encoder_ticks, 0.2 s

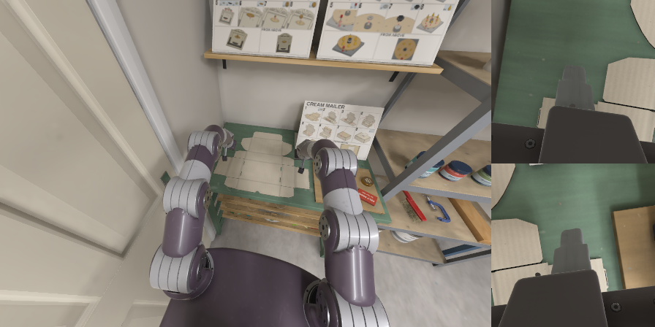R joints -8 60 5 66 -42 20 39, 707 -152 66, 57 -16 -81, 2 -98 20, 0. L joints 6 53 18 60 -28 16 16, 699 285 64, 55 19 -81, 3 -98 -21, 0. Torso joints 709. Base. Camera 21 18 733, 64 15 -75, 23 -97 0
1959,2727,2104,2804,1569,2278,2493,0,2117,2650,2252,2728,1732,2230,2235,0,709,0,0,2048

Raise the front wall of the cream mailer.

1961,2756,2132,2776,1512,2256,2553,0,2120,2678,2281,2700,1687,2205,2279,0,709,0,0,2048
